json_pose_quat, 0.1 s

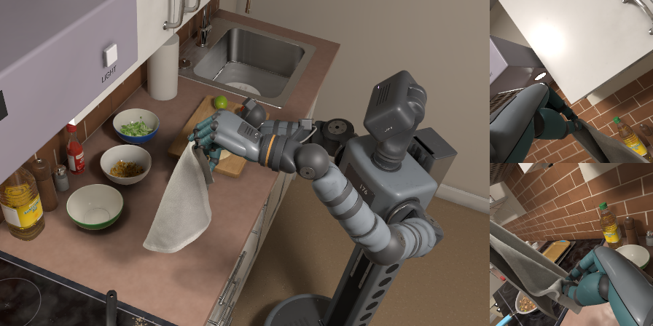R 534 -87 298, 46 78 -42, 87 -49 3, 0, tips 14 38 125, 17 55 126, 6 44 65, -10 42 57, -21 41 52. L 589 8 506, 57 -52 -64, -48 42 -77, 0, tips 16 -38 126, 16 -53 126, 6 -45 63, -10 -43 56, -22 -42 51. Camera 868 664 1116, -38 -63 -68, -90 41 12
{"right": {"position": [0.534, -0.087, 0.298], "rotation": [0.260, -0.723, -0.433, -0.471], "gripper": 0.000, "thumb": [0.014, 0.038, 0.125], "index": [0.017, 0.055, 0.126], "middle": [0.006, 0.044, 0.065], "ring": [-0.010, 0.042, 0.057], "little": [-0.021, 0.041, 0.052]}, "left": {"position": [0.589, 0.008, 0.506], "rotation": [0.172, -0.370, 0.826, -0.389], "gripper": 0.000, "thumb": [0.016, -0.038, 0.126], "index": [0.016, -0.053, 0.126], "middle": [0.006, -0.045, 0.063], "ring": [-0.010, -0.043, 0.056], "little": [-0.022, -0.042, 0.051]}}

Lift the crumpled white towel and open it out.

{"right": {"position": [0.534, -0.088, 0.298], "gripper": 0.029, "thumb": [0.015, 0.014, 0.124], "index": [0.015, 0.079, 0.125], "middle": [0.006, 0.044, 0.073], "ring": [-0.010, 0.041, 0.063], "little": [-0.021, 0.040, 0.057]}, "left": {"thumb": [0.017, -0.063, 0.117], "index": [0.020, -0.033, 0.118], "middle": [0.006, -0.044, 0.063], "ring": [-0.010, -0.044, 0.055], "little": [-0.021, -0.042, 0.051]}}
